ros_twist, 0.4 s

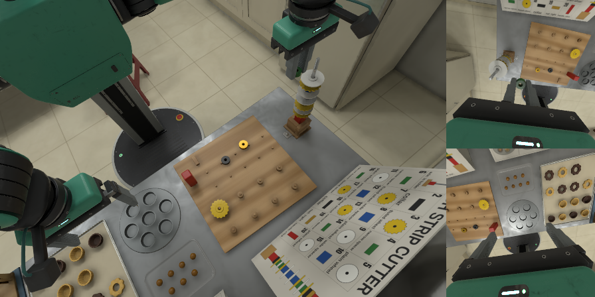R 603 -92 1047, 0 0 -100, 0 -100 0, 110. L 583 388 1074, 0 -1 -100, -3 -100 1, 19. Camera 816 95 1457, -42 15 -90, 57 81 -13

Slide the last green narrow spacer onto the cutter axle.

right_twist: {linear: {x: 0.000, y: 0.001, z: 0.000}, angular: {x: 0.00, y: 0.00, z: 0.00}}
right_gripper: {position: 0.110}
left_twist: {linear: {x: 0.001, y: 0.150, z: 0.008}, angular: {x: 0.01, y: -0.01, z: 0.00}}
left_gripper: {position: 0.000}
